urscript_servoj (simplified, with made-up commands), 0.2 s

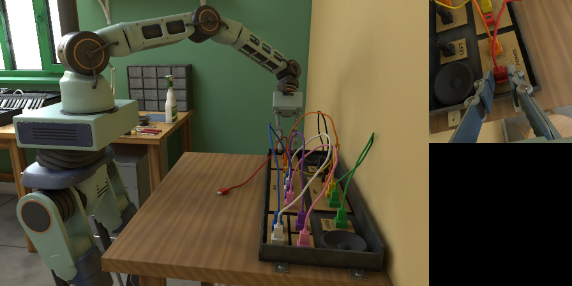R joints -45 73 -15 50 -18 84 133, 554 232 53, 0 -66 -76, -100 -1 0, 24. Torso joints 422. Base. Camera 517 -849 384, -17 94 -29, 98 17 -1
servoj([-0.7796, 1.2797, -0.2619, 0.8679, -0.3060, 1.4650, 2.3152])
rq_move(211)
set_torso([0.422])
set_base([0.000, 0.000, 0.0000])

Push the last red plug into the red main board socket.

servoj([-0.8016, 1.2378, -0.2721, 0.9222, -0.3163, 1.4364, 2.3307])
